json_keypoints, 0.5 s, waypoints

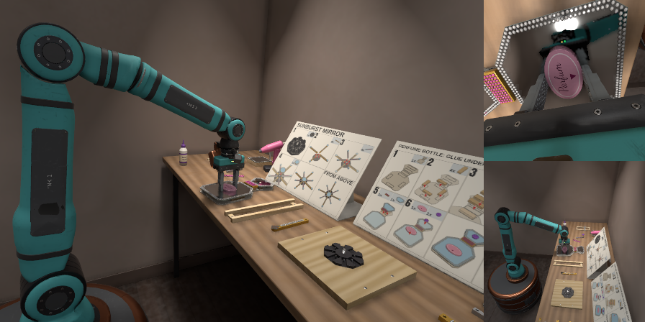R 635 10 32, 0 0 -100, -100 3 0, 53. Base. Camera 68 -783 408, 60 76 -27, 79 -61 6
{"arm": {"points": [635.3, 9.4, 151.7, 671.6, 8.3, 31.7, 599.0, 10.8, 31.8]}, "base": [0.0, 0.0, 0.000]}

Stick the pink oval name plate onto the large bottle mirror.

{"arm": {"points": [637.0, 11.9, 171.6, 680.8, 10.5, 51.6, 593.2, 13.5, 51.6]}, "base": [-0.2, -0.2, 0.000]}
